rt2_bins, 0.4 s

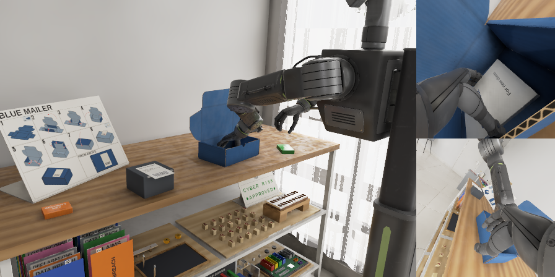R 429 -131 143, 10 28 -95, 33 89 30, 35, tips 12 16 104, 17 63 106, 3 63 105, -10 64 102, -23 66 92. L 617 -2 9, 0 15 -99, -99 -13 -2, 81, tips 12 19 99, 17 -96 100, 3 -95 102, -10 -94 101, -24 -88 86. Base. Camera -423 985 487, 74 -61 -27, -63 -77 2

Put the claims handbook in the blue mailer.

0 149 97 127 114 134 115 106 128 125 128 128 131 128 128 131 128 128 131 128 128 131 128 128 128 150 128 128 128 0 130 133 126 128 124 126 128 127 127 128 124 126 128 127 128 128 128 128
